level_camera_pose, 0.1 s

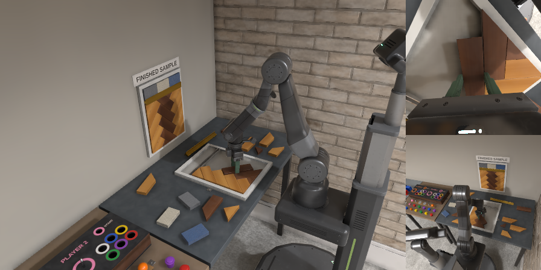R 118 903 1264, 0 100 -2, 21 -2 -98, 49. Base. Camera 946, -2 49 87, 100 5 0
R530726566500600498521498402049 B500500500

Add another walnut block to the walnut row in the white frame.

R529727566501600492520491402064
